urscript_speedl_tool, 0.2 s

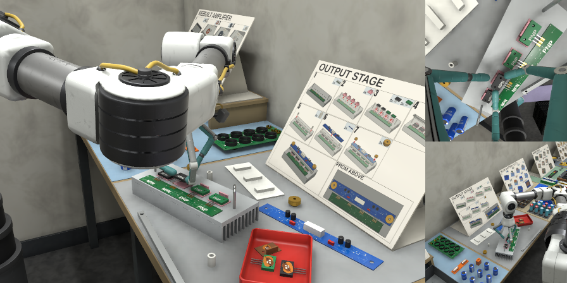R -61 428 829, -1 100 2, -71 1 -71, 36, tips 0 -21 166, 23 12 167, -23 11 167. Base. Camera 1246, 0 36 93, 100 0 0

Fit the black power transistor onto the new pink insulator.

speedl(in_tool([0.002, 0.000, 0.021, 0.00, 0.00, 0.00]), a=5)
rq_move(224)
set_thumb([0.000, 0.000, 0.000])
set_index([0.000, 0.000, 0.000])
set_middle([0.000, 0.000, 0.000])
set_base([0.000, 0.000, 0.00])
